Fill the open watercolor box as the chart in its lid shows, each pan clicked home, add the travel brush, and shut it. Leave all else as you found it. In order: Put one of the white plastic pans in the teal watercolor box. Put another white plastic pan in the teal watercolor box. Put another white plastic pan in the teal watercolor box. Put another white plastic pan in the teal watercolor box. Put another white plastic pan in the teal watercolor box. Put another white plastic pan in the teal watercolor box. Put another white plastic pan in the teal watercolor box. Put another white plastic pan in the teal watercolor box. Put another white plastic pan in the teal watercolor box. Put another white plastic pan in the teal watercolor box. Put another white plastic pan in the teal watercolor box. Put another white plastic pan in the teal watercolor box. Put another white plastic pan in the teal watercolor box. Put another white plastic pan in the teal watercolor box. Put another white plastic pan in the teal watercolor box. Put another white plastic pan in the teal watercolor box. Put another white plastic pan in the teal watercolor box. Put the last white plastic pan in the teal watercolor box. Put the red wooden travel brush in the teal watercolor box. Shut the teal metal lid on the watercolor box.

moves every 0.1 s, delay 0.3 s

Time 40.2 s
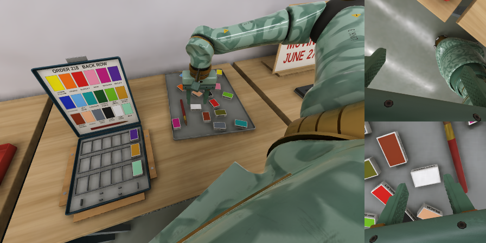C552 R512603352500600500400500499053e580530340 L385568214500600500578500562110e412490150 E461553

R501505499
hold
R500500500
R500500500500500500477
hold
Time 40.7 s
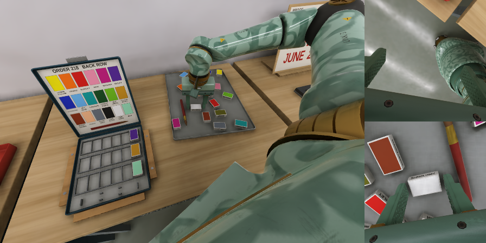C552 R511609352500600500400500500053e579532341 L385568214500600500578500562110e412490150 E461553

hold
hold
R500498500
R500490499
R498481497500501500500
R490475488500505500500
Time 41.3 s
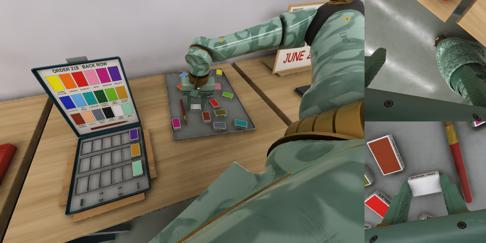C552 R511609352500600500400500500043e579532341 L385568214500600500578500562110e412490150 E461553

R481476478500509500500
R477485473500514500500
R475495471500517500500
R475500470500518500500
R475501470500518501500
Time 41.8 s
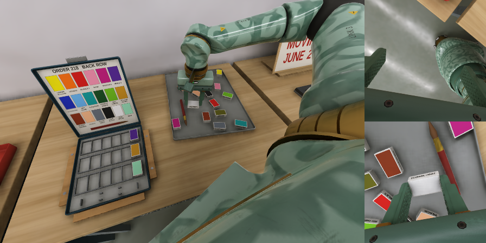C552 R507599347500600500400500507043e576528341 L385568214500600500578500562110e412490150 E461553

R475500470500519501500
R476500471500519500500
R475501470500519500500
R475501470500519501500
R475500471500519501500
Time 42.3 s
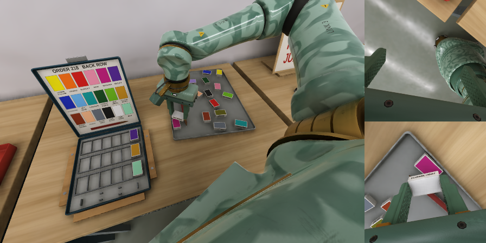C552 R493598330500600501409500541043e561527346 L385568214500600500578500562110e412490150 E461553

R476500471500518501500
R476501471500519501500
R475501471500519500500
R475500470500519500500
R475500470500519501500
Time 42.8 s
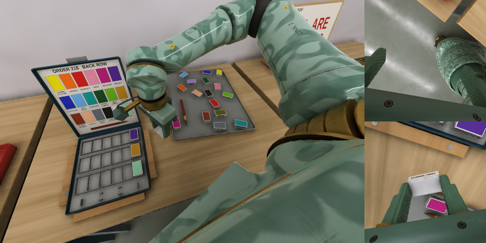C552 R479598314500600500429500570043e540529347 L385568214500600500578500562110e412490150 E461553

R475501470500518501500
R475502470500516500500
R476505472500512500500
R480508476500507501500
R488511485
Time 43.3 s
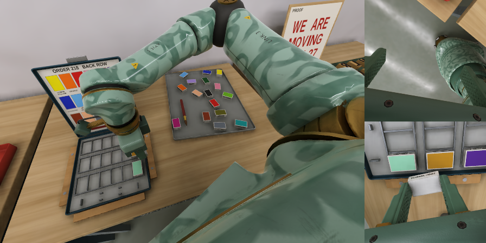C552 R465599297500600500459500591043e519532343 L385568214500600500578500562110e412490150 E461553

R495512493500501501500
R499508498
hold
hold
hold
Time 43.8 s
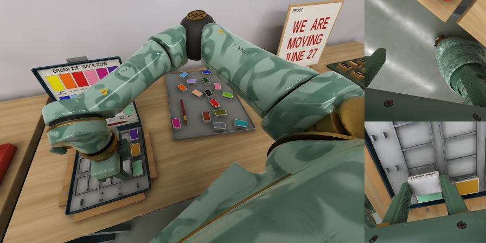C552 R455604287500600500471500596043e505537337 L385568214500600500578500562110e412490150 E461553

hold
R500503499
R499506499
R499506499
R500505500
R501505500
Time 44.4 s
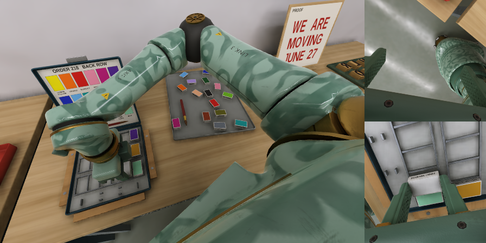C552 R455606287500600500471500596043e505538337 L385568214500600500578500562110e412490150 E461553

R501506500
R501508500
R501511500
R501512500
hold
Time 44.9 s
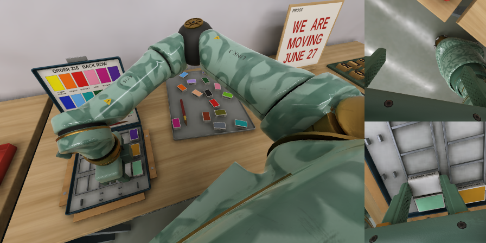C552 R455608287500600500471500596043e505540337 L385568214500600500578500562110e412490150 E461553

hold
R501506500
R500502500499500499510
R500501500
hold
R501499499
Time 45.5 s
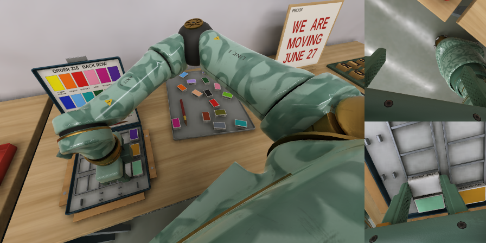C552 R455609287499600500471500596043e505540337 L385568214500600500578500562110e411490150 E461553

R501497499
R500490500
R502481502
R512475510500499500500
R523475520500497500500
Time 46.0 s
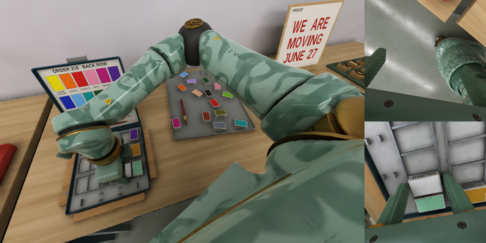C552 R455608286500600500471500596053e505540337 L385568214500600500578500562110e412490150 E461553

R532484529500493500500
R538494535500490500500
R541499536500489499500
R542500537500488499500
R542500537500487499500
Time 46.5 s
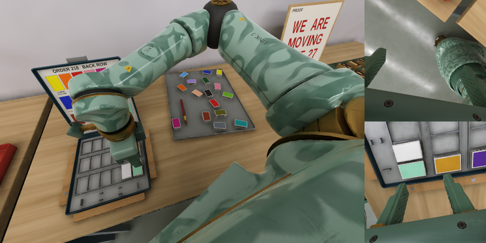C552 R466598297499600500464500593053e517532342 L385568214500600500578500562110e412490150 E461553

R541500536500488499500
R540500536500488500500
R541501537500487500500
R541501537500487499500
R541500537501488499500
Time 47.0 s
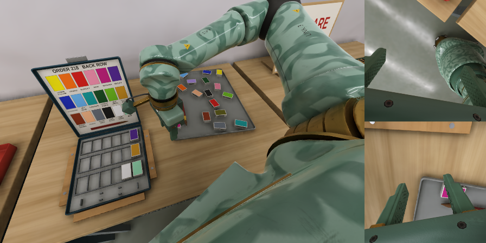C552 R489598317500600499444500583053e549530348 L385568214500600500578499562110e412490150 E461553

R542500538501488499500
R541500537500487499500
R541500537500487499500
R541500537500488499500
R541500537501488500500
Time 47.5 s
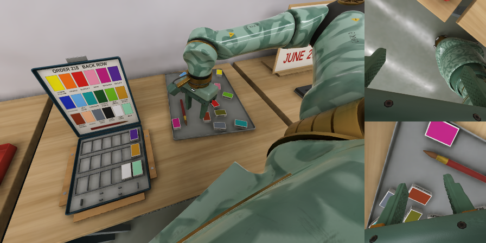C552 R511598337500600500425500567053e580532340 L385568214500600500578499562110e412490150 E461553

R541501536501488500500
R540501536500489499500
R538501534500491499500
R533503529501494499500
R527506524501497499500
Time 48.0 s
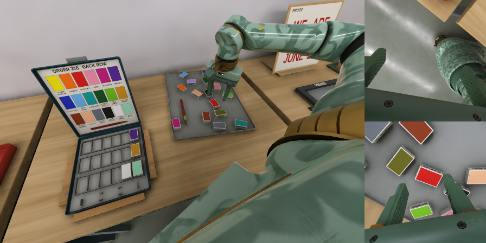C552 R533598357499600500412499548053e598539328 L385568214500600500578500562110e412490150 E461553

R517510516
R508511508
R504507503
hold
hold
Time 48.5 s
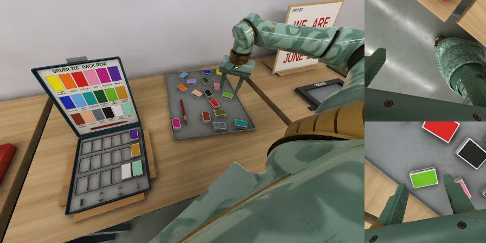C552 R547601369500600499409500541053e603542324 L385568214500600500578500562110e412490150 E461553

hold
R500507499
R500515499
R501515500
R501511500
R501506499
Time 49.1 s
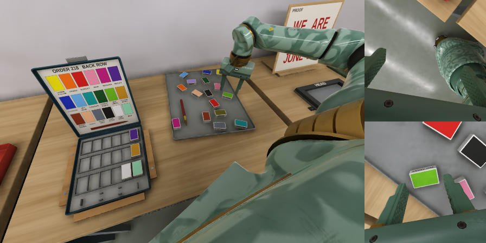C552 R548604370500600500409500541053e603542324 L385568214500600500578500562110e412490150 E461553

hold
R500499500
R500499500500500500477
hold
hold
